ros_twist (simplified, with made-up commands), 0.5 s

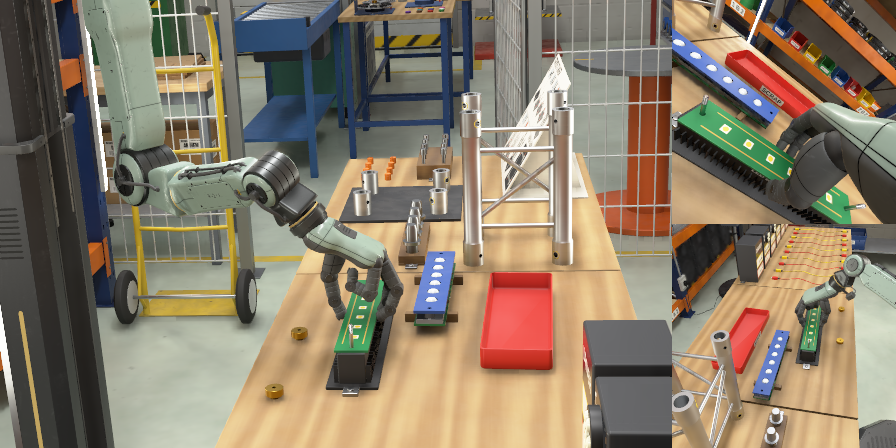R 491 -231 66, 2 1 -100, 100 -5 2, 46, tips 20 22 148, 31 87 150, 8 88 150, -13 51 67. Camera 616 -1909 736, -9 95 -30, 100 8 -6

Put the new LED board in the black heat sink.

twist: {linear: {x: 0.000, y: 0.002, z: 0.001}, angular: {x: 0.00, y: 0.00, z: 0.00}}
gripper: {position: 0.049}
thumb: {thumb_x: -0.004, thumb_y: -0.056, thumb_z: 0.012}
index: {index_x: 0.003, index_y: 0.030, index_z: 0.005}
middle: {middle_x: 0.001, middle_y: 0.027, middle_z: 0.007}
ring: {ring_x: 0.000, ring_y: 0.000, ring_z: 0.000}
